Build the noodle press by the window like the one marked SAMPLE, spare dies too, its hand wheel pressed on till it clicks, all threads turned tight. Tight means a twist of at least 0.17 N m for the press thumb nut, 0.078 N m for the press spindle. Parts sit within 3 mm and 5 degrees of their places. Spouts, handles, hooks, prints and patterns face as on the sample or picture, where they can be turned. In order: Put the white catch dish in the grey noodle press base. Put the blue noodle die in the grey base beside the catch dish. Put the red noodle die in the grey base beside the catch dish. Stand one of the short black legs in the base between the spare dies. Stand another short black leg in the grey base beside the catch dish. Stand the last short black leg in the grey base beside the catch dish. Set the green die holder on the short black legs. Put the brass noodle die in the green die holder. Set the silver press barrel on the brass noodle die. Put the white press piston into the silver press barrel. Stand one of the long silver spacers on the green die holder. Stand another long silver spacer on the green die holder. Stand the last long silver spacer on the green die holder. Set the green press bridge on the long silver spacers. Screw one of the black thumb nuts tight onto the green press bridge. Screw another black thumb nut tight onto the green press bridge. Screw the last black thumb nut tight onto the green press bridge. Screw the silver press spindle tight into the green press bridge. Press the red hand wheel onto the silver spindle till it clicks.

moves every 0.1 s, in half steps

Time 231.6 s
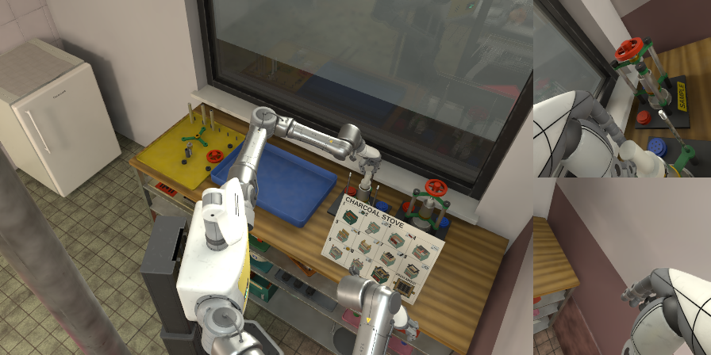C548 R578789377500600500600500492104t509490633i525612635m506613635r489613631e529765299 L606842570500600500400500493007t516466633i518433635m507451568r489454560e492783583

L497504506496500498500t503480493
L497508506494500495500
L495508506
L496512502498500498500
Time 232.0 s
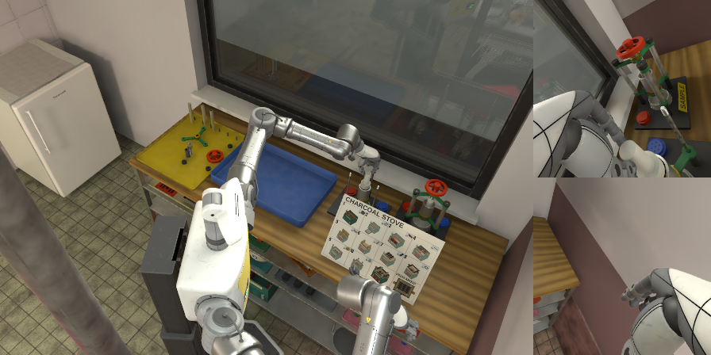C548 R578789377500600500600500492104t509490633i525612635m506613635r489613631e529765299 L605844572502600497400502493007t516466633i518433635m507451568r489454560e491784583

L496512500
L496512498
L498512498
L498508498
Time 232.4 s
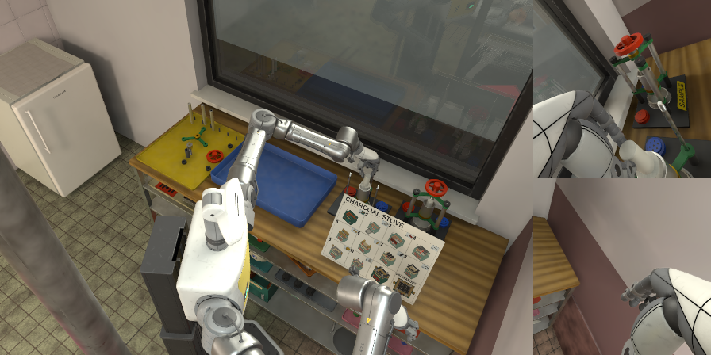C548 R578789377500600500600500492104t509490633i525612635m506613635r489613631e529765299 L606847572503600497400502493007t516466633i518433635m507451568r489454560e491786583

L496502500
hold
L496496498
hold
hold
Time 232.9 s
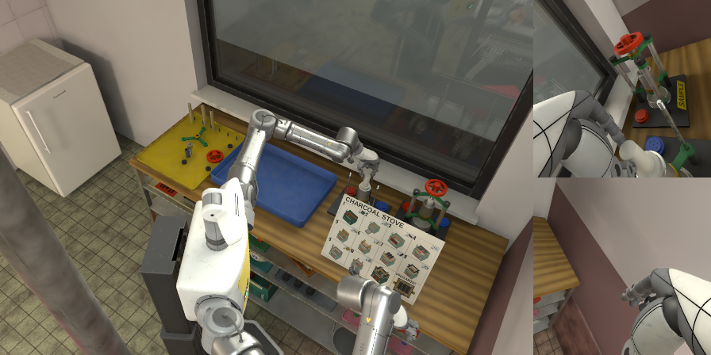C548 R578789377500600500600500492104t509490633i525612635m506613635r489613631e529765299 L605848572503600497400502493007t516466633i518433635m507451568r489454560e491786583

L498514498
L498534498
L498548498
L498550498
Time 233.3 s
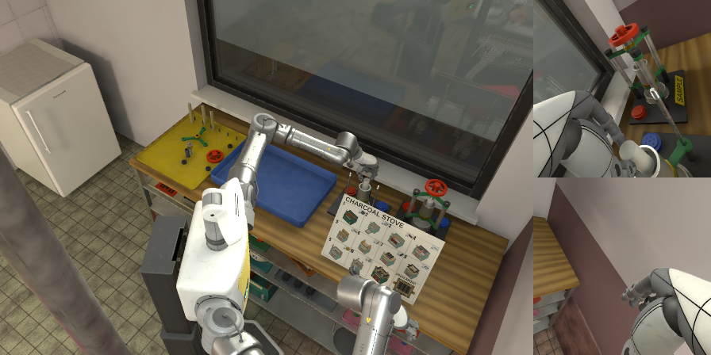C548 R578789377500600500600500492104t509490633i525612635m506613635r489613631e529765299 L606856572502600497400502493007t516466633i518433635m507451568r489454560e492791583

L496540498500500498500
L496524498
L496508498
hold
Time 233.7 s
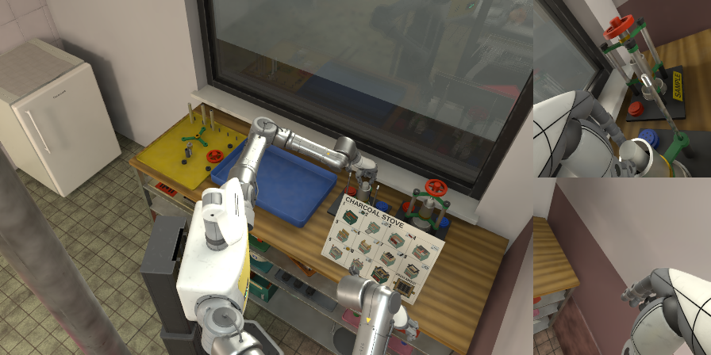C548 R578789377500600500600500492104t509490633i525612635m506613635r489613631e529765299 L606861572503600497400503493007t516466633i518433635m507451568r489454560e491796582

L498500500
hold
Lt502485496i501516495
Lt501495499i501506499
Lt500501500i501500500
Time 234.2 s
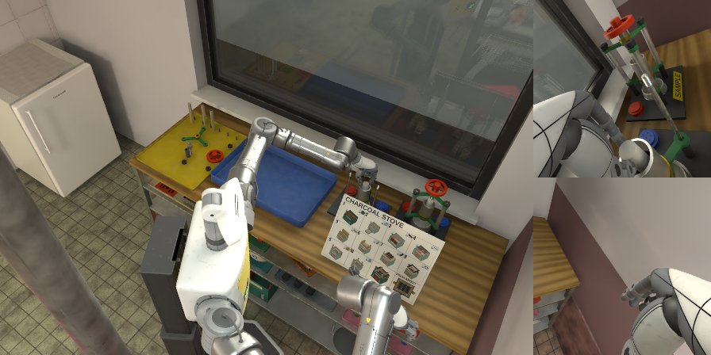C548 R578789376500600500600500492104t509490633i525612635m506613635r489613631e529765299 L606861572503600497400503493008t516466633i517433635m507451568r489454560e492796582

Li501500500
Li500499500
Lt500501500
Lt500503500i500497500
